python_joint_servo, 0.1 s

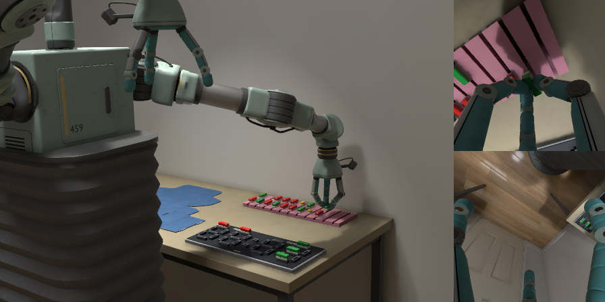R joints 119 23 -78 103 -106 133 129, 382 -64 507, 0 0 -100, 0 100 0, 142, tips 0 -82 147, 71 41 147, -71 41 147. L joints 73 35 114 54 -62 -84 107, 334 713 55, 0 0 -100, 100 -8 0, 5, tips 0 14 145, 4 -8 142, -6 -8 143. Torso joints 456. Base. Camera 1074 -831 590, -57 79 -21, 81 58 -3
right.servo_j([2.080, 0.395, -1.355, 1.798, -1.855, 2.318, 2.250])
right.gripper.move(0.142)
right.move_thumb(0.000, -0.082, 0.147)
right.move_index(0.071, 0.041, 0.147)
right.move_middle(-0.071, 0.041, 0.147)
left.servo_j([1.276, 0.610, 1.987, 0.937, -1.085, -1.461, 1.871])
left.gripper.move(0.005)
left.move_thumb(0.000, 0.014, 0.145)
left.move_index(0.004, -0.008, 0.142)
left.move_middle(-0.006, -0.008, 0.143)
torso.move(0.456)
base.move(0.000, 0.000, 0.000)

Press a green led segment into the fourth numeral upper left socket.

right.servo_j([2.080, 0.397, -1.354, 1.799, -1.855, 2.318, 2.250])
left.servo_j([1.305, 0.575, 1.974, 1.012, -1.080, -1.466, 1.837])
left.gripper.move(0.042)
left.move_thumb(0.000, -0.023, 0.117)
left.move_index(-0.028, 0.016, 0.104)
left.move_middle(0.028, 0.017, 0.103)
